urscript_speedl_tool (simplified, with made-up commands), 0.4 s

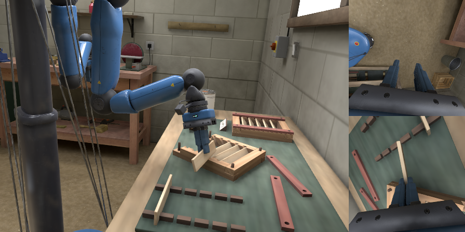R 112 354 802, 20 92 -35, -84 34 42, 7. L -481 298 1631, -1 97 25, 19 -25 95, 37. Base. Camera 1388, 2 30 96, 100 -6 0

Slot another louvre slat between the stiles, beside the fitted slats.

right: speedl(in_tool([-0.203, 0.069, -0.071, 0.33, 0.14, 0.39]), a=5)
right: rq_move(255)
left: speedl(in_tool([0.000, 0.000, 0.000, 0.00, 0.00, 0.00]), a=5)
left: rq_move(154)
set_base([0.000, 0.000, 0.000])
